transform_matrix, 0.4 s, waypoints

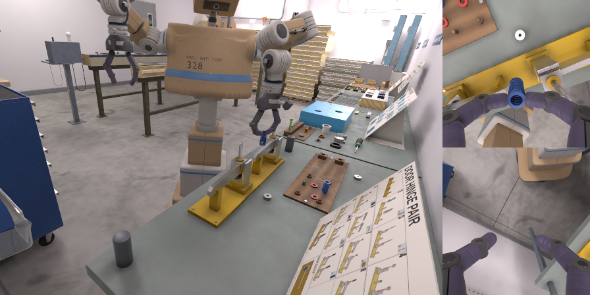R 357 -291 1147, 0 0 -100, 12 99 0, 50, tips 0 -33 146, 0 33 147. L 480 217 1026, 0 0 -100, 59 -81 0, 16, tips 0 17 129, 0 -16 130. Base. Camera 1216 63 1311, -91 2 -42, -2 100 8
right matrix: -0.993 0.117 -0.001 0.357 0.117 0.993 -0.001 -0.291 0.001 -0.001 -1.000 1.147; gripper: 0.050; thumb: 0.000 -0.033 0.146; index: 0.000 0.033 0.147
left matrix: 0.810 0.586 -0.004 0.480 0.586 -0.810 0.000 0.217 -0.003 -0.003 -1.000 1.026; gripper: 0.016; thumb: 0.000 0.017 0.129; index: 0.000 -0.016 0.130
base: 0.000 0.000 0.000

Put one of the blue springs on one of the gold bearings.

right matrix: -0.993 0.117 -0.002 0.357 0.117 0.993 0.000 -0.292 0.002 -0.001 -1.000 1.146; thumb: 0.000 -0.034 0.146
left matrix: 0.896 0.444 -0.001 0.492 0.444 -0.896 0.003 0.135 0.001 -0.003 -1.000 1.071; gripper: 0.001; thumb: 0.000 0.013 0.127; index: 0.000 -0.009 0.127
